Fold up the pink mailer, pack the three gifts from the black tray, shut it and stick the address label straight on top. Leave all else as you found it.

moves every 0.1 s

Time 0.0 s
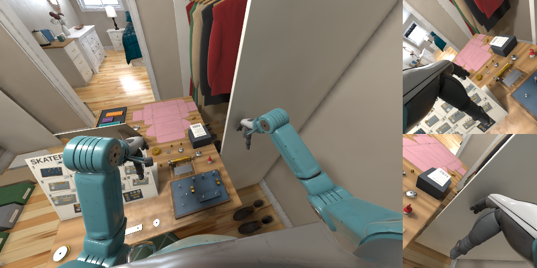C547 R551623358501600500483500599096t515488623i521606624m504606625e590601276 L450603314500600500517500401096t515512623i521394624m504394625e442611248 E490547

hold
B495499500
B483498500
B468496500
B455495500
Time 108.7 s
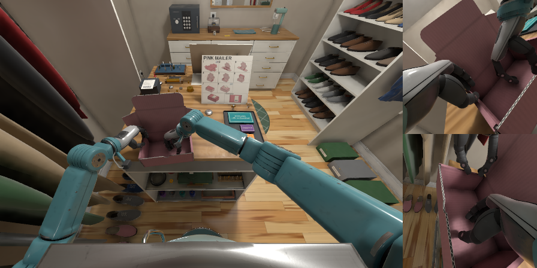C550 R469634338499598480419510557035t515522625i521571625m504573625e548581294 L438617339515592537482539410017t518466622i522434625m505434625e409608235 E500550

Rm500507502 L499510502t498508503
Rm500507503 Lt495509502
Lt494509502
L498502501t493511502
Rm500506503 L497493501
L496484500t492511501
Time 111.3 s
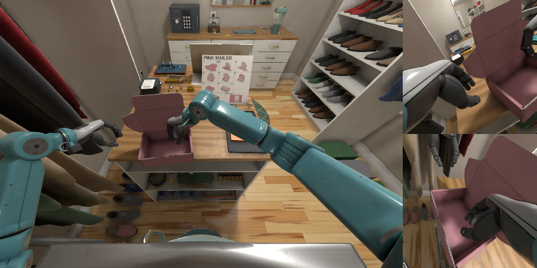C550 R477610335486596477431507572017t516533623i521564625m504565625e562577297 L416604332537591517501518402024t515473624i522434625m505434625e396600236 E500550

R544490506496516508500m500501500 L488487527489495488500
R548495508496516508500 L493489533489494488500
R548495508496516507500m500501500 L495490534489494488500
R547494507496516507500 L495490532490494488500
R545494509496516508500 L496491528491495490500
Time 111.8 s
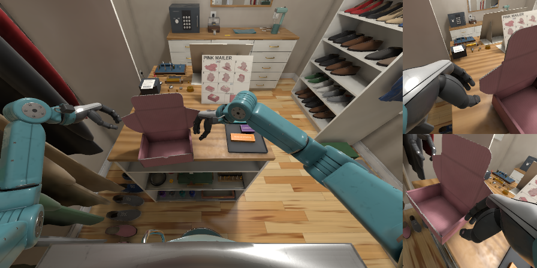C550 R501606339465591478455504589023t515528624i521566626m504567625e585582289 L413597349556582504512497401024t515473624i522434625m505434625e394593258 E500550

R535492519496516508500 L498495517494497494500
R523488530496516507500 L499498507
R508486537496516507500
R498486540497515507500
R494487539497514507500
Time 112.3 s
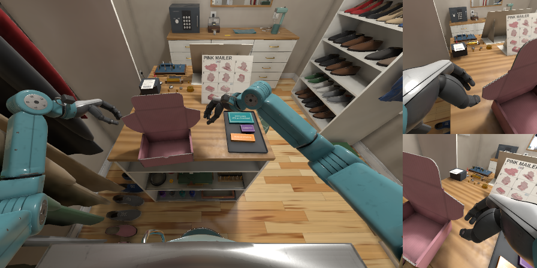C550 R508599356447584485482506598023t515528624i521566626m504567625e587581289 L413596352559581502514493401024t515473624i522434625m505434625e394590263 E500550

R494489533498513506500
R496494519499508503500
R498498506500503501500
hold
hold
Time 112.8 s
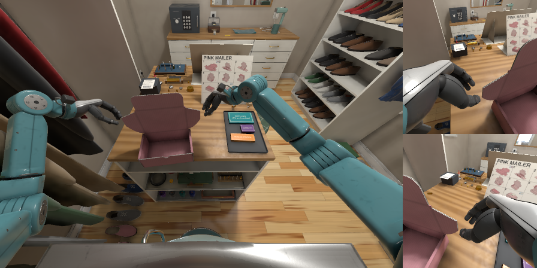C550 R506596363442581489491507599023t515528624i521566626m504567625e582579292 L413596352559581502514493401024t515473624i522434625m505434625e394590263 E500550

hold
R490503498502500503500 L511503500503500497500
R479505496504499507500 L522505499506500495500
R475506494505499508500 L526506499506500494500
R478505495505499507500 L523505500506500494500
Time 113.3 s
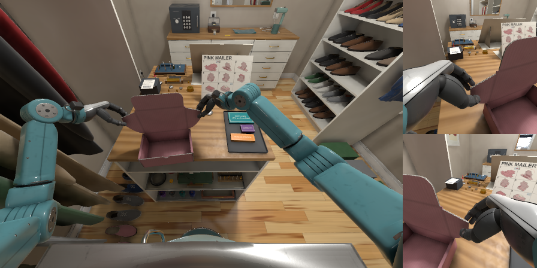C550 R498598362435576493490501599023t515528624i521566626m504567625e579583290 L422598352564576508513499401024t515473624i522434625m505434625e398595260 E500550

R487504497 L514504500
R495501499501500502500 L505502500
hold
Rt500502500i500497500m500497500 Lt500497500i500501500m500502500
Rt500504500i500494500m500495500 Lt500495500i500504500m500504500
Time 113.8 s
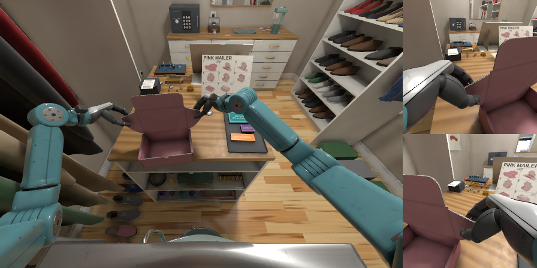C550 R495598361433574494490499599021t516529624i521565626m504565625e578585289 L424599352566575510513501401022t515471624i522434625m505435625e400597259 E500550

Rm500495500 Lm500504500
Rt500504500i500494500m500495500 Lt500496500i500504500m500504500
Ri500494500m500495500 Lt500496500i500504500m500504500
Rt499503501i500494500m500495500 Lt500496500i500504500m500504500
Rt499503501i500494500m500494500 Lt500496500i500504500m499505500
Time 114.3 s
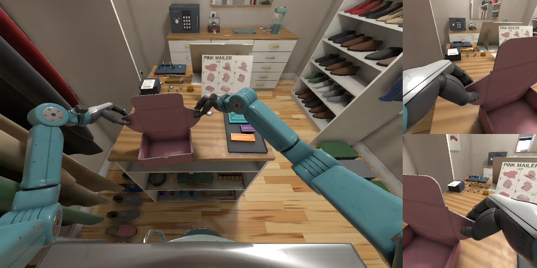C550 R495598361433574494490499599008t515534625i521555626m504557626e578585289 L424599352566575510513501401009t515465624i522440625m505441625e400597259 E500550

Rt500504500i500494500m500494500 Lt500495500i500504500m499505500
Rt500506500m500494500 Lt500495500i500504500m500505500
Rt500507499 Lt500495500i500504500m500505500
Rt500502499i500496499m500499499 L500499500t500498500i500504500m500504500
R500498500t501508497i499492497m500497498 L501498500t500500499i500505500m500500499
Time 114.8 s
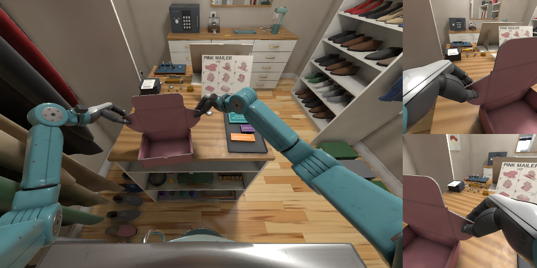C550 R495598361433574494490499599000t515537625i521552626m504552626e578585289 L424598352566575510513501401001t515461625i522445625m504446626e400597259 E500550

R500496500t502515494i498488495m500495497 L501496500t500495499i499501500m500502499
R500494500t502520492i498487494m500494497 L500494500t501487496i499504498m501504498
R500495500 L500494500t502480493i499508496m501506498
R500497500i500487495 Lt502479492i499510495m501508496
R500498500t503518493m501494497 Li499511495
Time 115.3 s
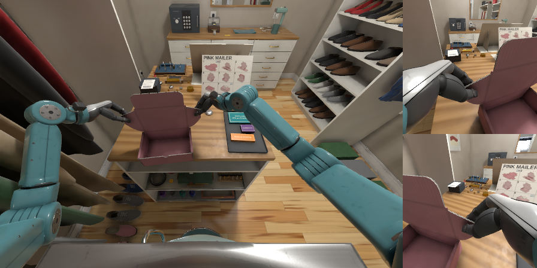C550 R495596361433574494490499599000t515538624i522550626m504552625e578584289 L425596352566575509513501401000t515459624i521447625m505446626e400596260 E500550

hold
L500499500i499510496
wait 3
R500500499
hold
hold
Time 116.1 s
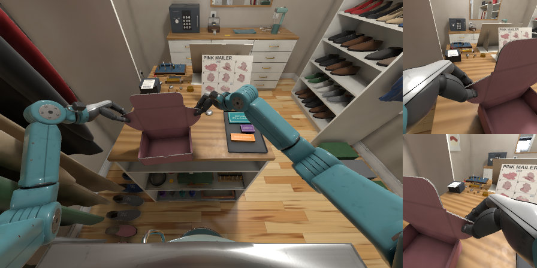C550 R495596361433574494490499599000t515537624i523549625m504551625e578584289 L424596352566575510513501401000t515459625i520447625m505446626e400596260 E500550

hold
B504500500
B515500500
B529500500
B542500500
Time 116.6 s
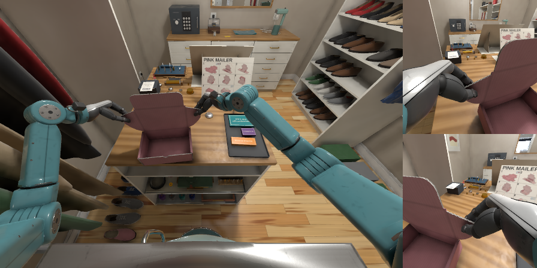C550 R495596361433574494490499599000t515537624i523549625m504551625e578584288 L424596352566575510513501401000t515459625i520447625m505446626e400596258 E500550

B551500500
B555500500
B553500500
B546500500
B535500500
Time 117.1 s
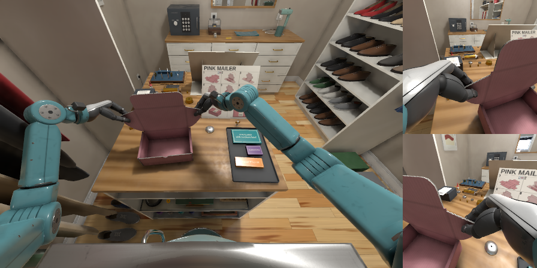C550 R496596361433574494490499599000t515537624i523549625m504551625e578584287 L424596351566575509513501401000t515459624i520447625m505446626e400596257 E500550

B521500500
hold
hold
hold
Rt503520492i496487494
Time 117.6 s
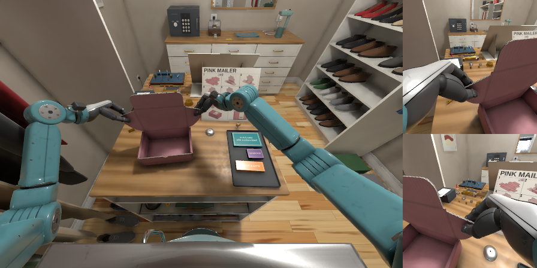C550 R495596361433574494490499599000t515537624i523549625m504551625e578584290 L424596352566575510513501401000t515459624i520447625m505446626e400596260 E500550

hold
hold
hold
hold
hold
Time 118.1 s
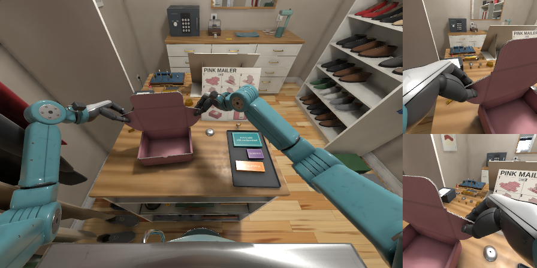C550 R495596361433574494490499599000t515538624i522550625m504551625e578584289 L424596352566575510513501401000t515459624i520447625m505446626e400596260 E500550

R501501497500508501500 L501501497500493499500
R501502493500516502500 L502501494501485498500
R501501491500519501500 L503501494501482498500
R500500493500519501500 L503501496500482499500
R499501494500520501500 L504501498500482499500t504481493m500509496
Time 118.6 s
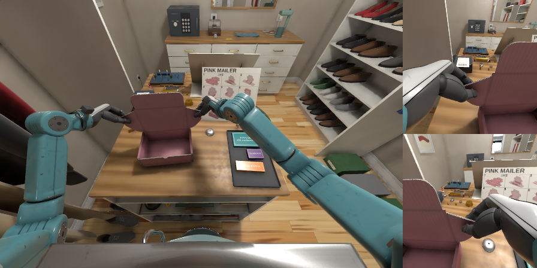C550 R496597359433573513518499598000t515538624i522549625m504552625e576591285 L425597350562573528540501408000t514459624i520447625m505445626e404602254 E500550

R498501494500520500500 L505501498500482499500
R497500494500520500500e486504499 L506501498500481499500
R496500493500520501500e487501502 L508501498500481500500
R495500493500519501500t505518493i498488495m500491496 L510501499500482500500
R492501493500519500500 L512501499500482499500t505482493i500509496m501512494
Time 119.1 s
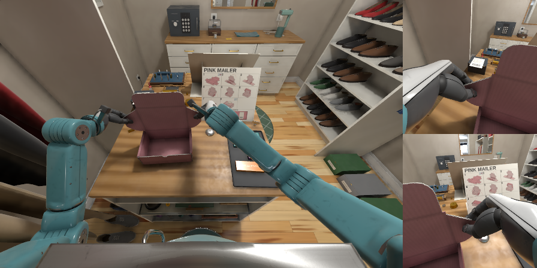C550 R496597357441573535549499587000t514539624i522549625m504554626e568594283 L427597350551573546566501425000t514458624i520447625m504444627e414607251 E500550

R490501493500519500500 L513502500500482499500
R489502493500519501500 L515502501500483499500e523505505
R488503494499519501500t506518493i497487494m502490495 L518502504500487500500e513501507
R485503495499518500500e468492504 L521503507500491500500i499513495m500508496e512499509
R478503499500516500500e468485510 L523503511500495499500e509498512
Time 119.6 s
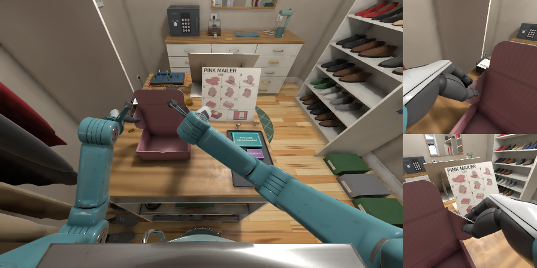C550 R491598355458572554578499562000t517538624i525551626m505550624e552595282 L434598352536572559585501447000t517458625i521443626m505448625e424610254 E500550

R475502502500514500500t503514495i495487494m500495497e469481512 L523503513t500487495i500510497m500505498e502496514
R486501502500506500500t498506498i497494498m500502501e487486511 L511502509499503500500t500496499i500504499m500502500e493496509
R499500500500497500500t495500500i499496499m500504502e511492510 L499501504500506499500t498501500i500501499m501500500e488497501
R508500500500493500500t495499500i500496499m500504502e524494510 L493501502500507499500t498502500i500501499m500499499
R511500503499493500500t496498500i500497499m499505501e526494510 L490501503500507499500t498502500i500500499m500498499
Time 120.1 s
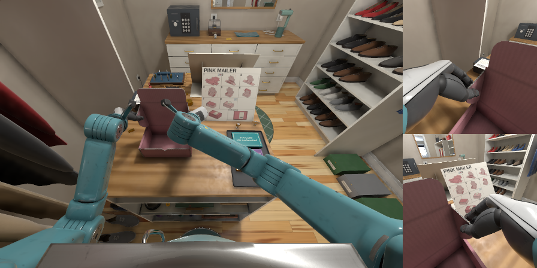C550 R490598356461572557582499558002t517536625i525554627m505552625e550589288 L434598355538572557583501444002t518460625i521441626m505446625e421608257 E500550

R510501505499493500500t497498499i500499499m499504500e523496507 L489501505500508500500t499503500i500499500m500498500
R509501505500493500500t498495499i500505499m500507500e520499503 L490500505500508500500t499507500i500495500m500495500
R507500504500491500500t499488500i500513498m500511500 L493499504500509500500t498512500i500489499m500488500
R507499503499490500500t499487500i497521496m500512500 L493499503499509500500t498511500i500491500m500486500
R511496497498490498500t500493500i498516498m500508500 L489496497497510502500i500496500m500490500
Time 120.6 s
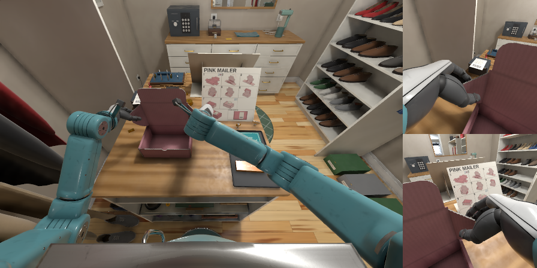C550 R495598357453573549572499569027t515524624i523567624m504565625e561588289 L430598357546573550573501431025t516472625i521431625m505432625e413605256 E500550

R517492490496490495500t500501500i498506501 L483492490496510505500m500497500
R520489486495490493500i499498502m500501500 L481490486495510506500m499501500
R519490487495491494500 L481490486494509506500
R511494492496494496500t500501500 L488493491
R504498498 L496498497499502501500m500501500
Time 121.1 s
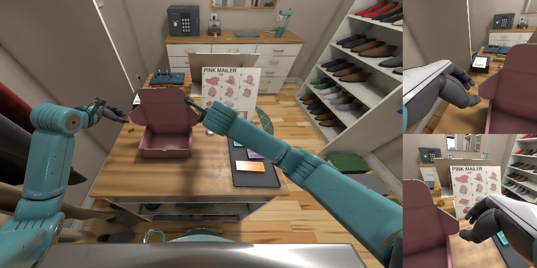C550 R502594351453580537561499579026t515526624i521568625m504567625e572586290 L422594351546580538562501422026t516473625i521432626m504432625e401599256 E500550

hold
hold
R508500496t500497500i500503500m500503500e510499498
R516500491t500491500i500509500m500509500e518500495
R521501490500499499500t500486500i500514500m500514500
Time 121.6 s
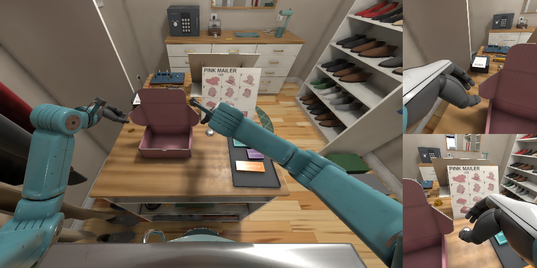C550 R506594350454581537561499579032t515524624i521571625m504570625e576586289 L422594351546580538562501422026t516473625i521432626m504433625e401599255 E500550

R522502492499497497500t500483500i500517500m500517500
R522504495498495495500t500482500i500517500m500518500
R521505497497494494500t500481500i500518500m500518500
R520506499497494494500t500482499i500517499m500518499
R520507501497493493500t500485499i500513499m500514500
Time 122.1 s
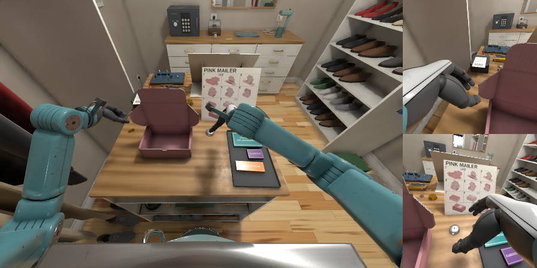C550 R519597347458586529553497585091t515494624i522601625m504600625e587585285 L422594351546580538562501422026t516473625i521432626m504433625e401599255 E500550

R519508503498493493500i500508499m500509500
R519509504498493493500e519491496
R519510505497493493500e518491497
R519509505497493494500e516492496
R518510505498494494500e515493495
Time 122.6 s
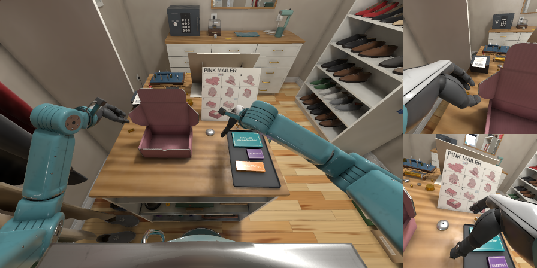C550 R529602349466592520540495591096t515488623i522604625m504606626e597581283 L422594351546580538562501422026t516473625i521432626m504433625e401600255 E500550

R518510505498494493500
R518510504498493493500
R519509505497493493500
R519509505497493494500
R518509505498493494500
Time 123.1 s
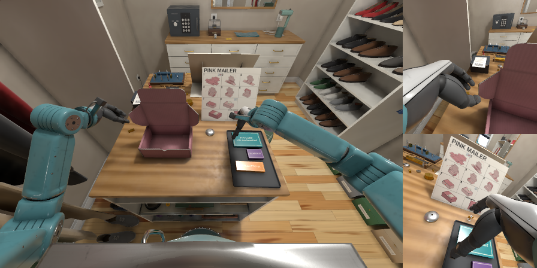C550 R540608351476596512528495596096t515488623i522604625m504606626e603577281 L422594351546580538562501422026t516473625i521432626m504433625e401599255 E500550

R518510504498494493500
R518510504498494493500
R518510505498493493500
R518511504497493493500
R517512504497494493500
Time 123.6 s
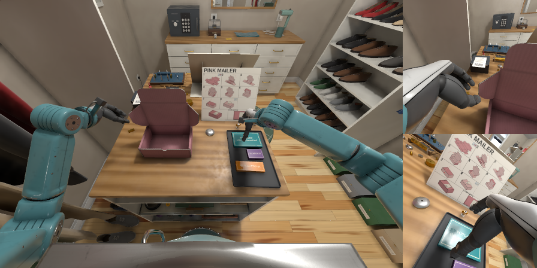C550 R550613353488599505515497599096t515488623i522604625m504606626e608574279 L422594351546580538562501422026t516473625i521432626m504433625e401599255 E500550

R516513504498494494500
R515514503498493494500
R513515502498493494500
R509514502498495494500
R507513501498496495500
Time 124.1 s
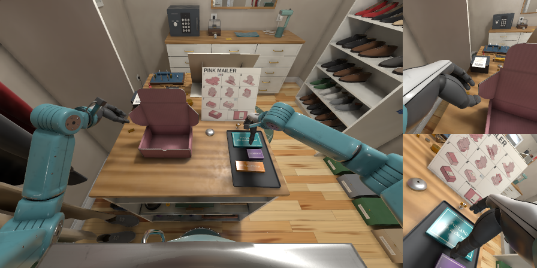C550 R557621354499600500504500600096t515488623i522604625m504606626e609573278 L422594351546580538562501422026t516473625i521432626m504433625e401599255 E500550

hold
R501502500500499499500
hold
R500500500
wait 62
R492507499
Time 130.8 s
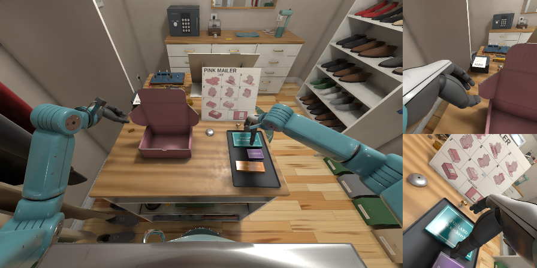C550 R557622354500600500502500600096t515488623i522604625m504606626e609574278 L422594351546580538562501422026t516473625i521432626m504433625e401599255 E500550

R485513499
R485518499e490508504
R489521499e492507502
R495521499
R498518499
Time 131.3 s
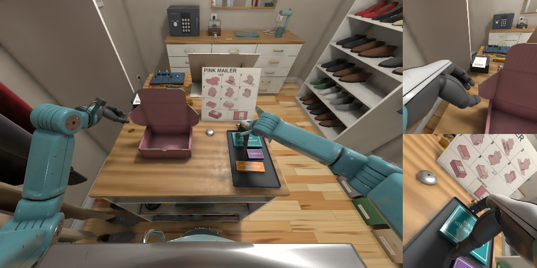C550 R552631354500600500502500600096t515488623i522604625m504606626e605578279 L422594351546580538562501422026t516473625i521432626m504433625e401599255 E500550

R500511500
hold
hold
Rt500508502i500497501m500497500
Rt500511502i500491501m500492500
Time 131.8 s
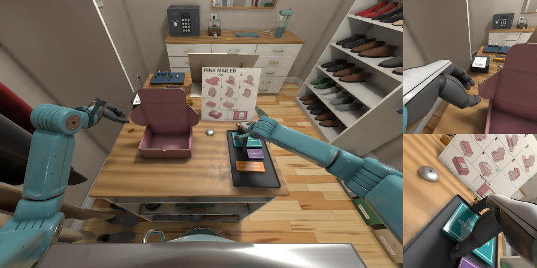C550 R551634354500600500502500600096t515489623i522604625m504606626e604579279 L422594351546580538562501422026t516473625i521432626m504433625e401599255 E500550

Ri500489501m500488500
Rt500506500i500496500m500490500
Rt500499500i500503500m500496500
Rt500509502i499497501m499500500
Rt500518502i499490501m500497500
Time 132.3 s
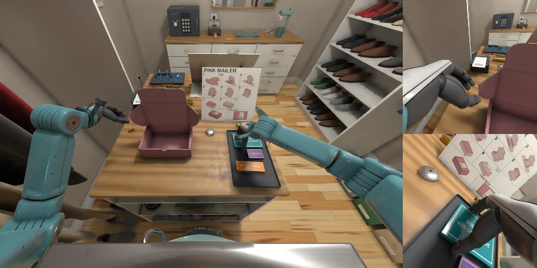C550 R551634353500600500502500600089t515495624i521599626m504597625e604579279 L422594351546580538562501422026t516473625i521432626m504433625e401599255 E500550

Rt500526501i499484501m500494500
R500498500t501523501i500486501m501492500
R499489500
R499480499
R499474499t500522501
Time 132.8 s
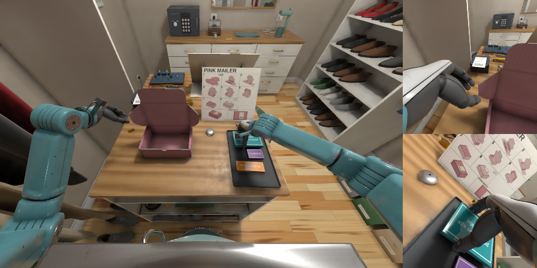C550 R551630353500600500502500600085t515498625i521597626m504598625e605578279 L422594351546580538562501422026t516473625i521432626m504433625e401599255 E500550

R499474499
R499484499
hold
R500499500
hold
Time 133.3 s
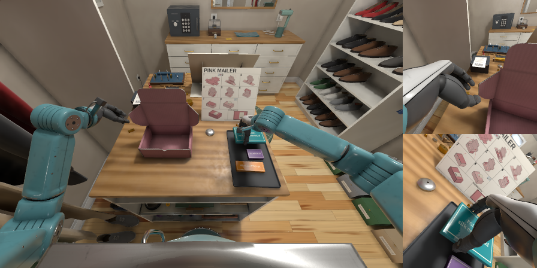C550 R551623353500600500502500600085t515498625i522597626m504598625e606575280 L422594351546580538562501422026t516473625i521432626m504433625e401599255 E500550

R498498500
R489489495
R477479490501500500500
R466477485502499500500
R459481481502499500500e482502514
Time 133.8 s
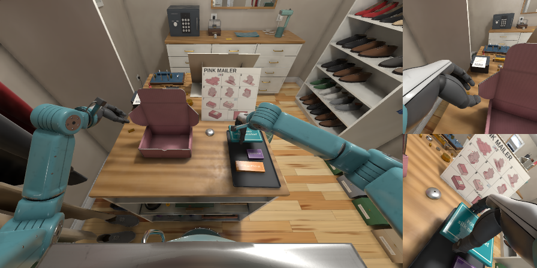C550 R542616349500600502502498600085t515498625i522597626m504598625e603575283 L422594351546580538562501422026t516473625i521432626m504433625e401599255 E500550

R455487478502499500500e476505515
R453492477502499500500e471508514
R452495476502499500500e467510513
R452496477502499500500e464509512
R451497482502499500500e459507512
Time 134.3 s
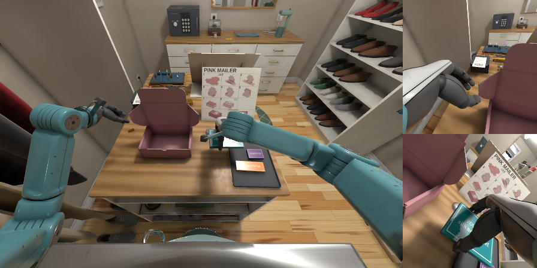C550 R517611337500600506500494600085t515498625i522597626m504598625e587579290 L422594351546580538562501422026t516473625i521432626m504433625e401599256 E500550

R450497487502499500500e455505511
R449499493502499500500e453503510
R448499498502499500500e452500509
R447500501503499500500e451498506
R447501503503499500500e451496503
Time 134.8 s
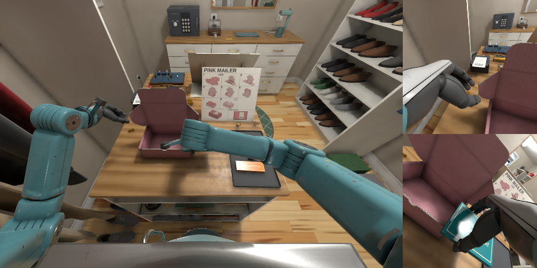C550 R490611334500600510499490599085t515498625i522597626m504598625e561580295 L422594351546580538562501422026t516473625i521432626m504433625e401599255 E500550

R448501508e453487504
R450502512501499500500e456475507
R454503519e459467508
R460506525t501521501i499485502e461471502
R473512522e471486496
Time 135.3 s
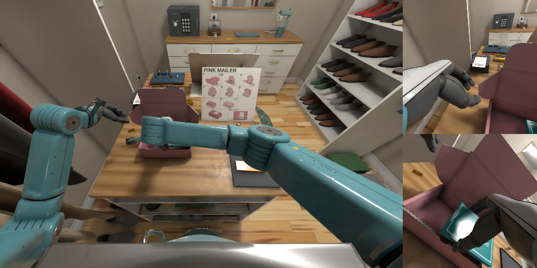C550 R466612341501599512498488599085t515498625i522597626m504598625e537568297 L422594351546580538562501422026t516473625i521432626m504433625e401599255 E500550

R486519515e482499493
R495528509497499501500
R499533506493499501500
R501533504492500501500
R500529504493500500500
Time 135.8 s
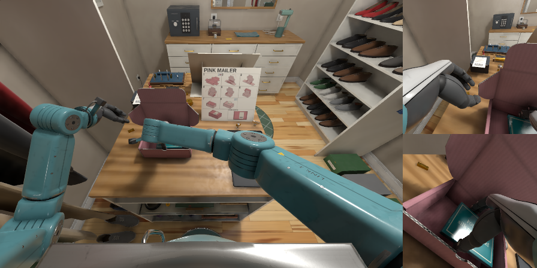C550 R460627347500600504497496600085t515498625i521597626m504598625e529570293 L422594351546580538562501422026t516473625i521432626m504433625e401599255 E500550

R500522503496500500500
R500516500t501516501i499489501m500494500
R500509500t500505501i500496501m500498500
Rt500499500i500501500m500501500
R500500500t500499500i500502500m500502500
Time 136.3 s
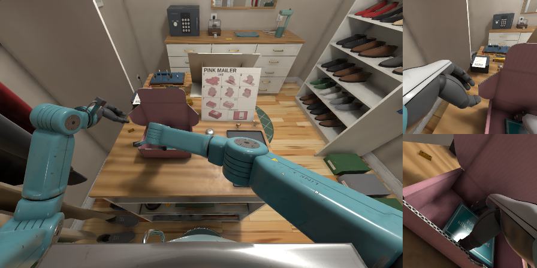C550 R460634348500600500497500600087t515496624i521598626m504599625e525572290 L422594351546580538562501422026t516473625i521432626m504433625e401599255 E500550

Rt500499500i500502500m500502500
Rt500499500i500502500m500503500
Rt500497500i500503500m500505500
hold
Rm500504500
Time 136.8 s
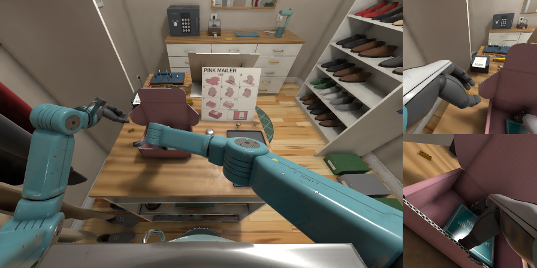C550 R460634348500600500497500600096t515492624i522603625m504603626e526572290 L422594351546580538562501422026t516473625i521432626m504433625e401599255 E500550

Ri500499500
hold
Ri500501500
hold
Ri500504499
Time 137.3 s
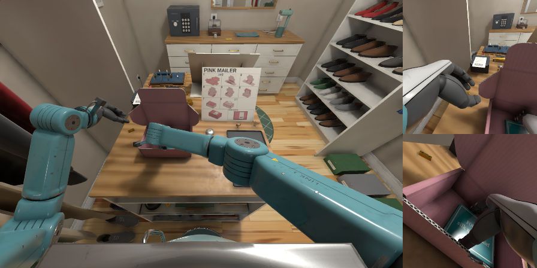C550 R460634348500600500497500600095t515492624i521600626m504605626e526572290 L422594351546580538562501422026t516473625i521432626m504433625e401599255 E500550

Rm501501499
R500499500i500501500
R500490500
R500481500501500500500t500502500m499498500
R500474498505500500500t500504500i500496500m499495500
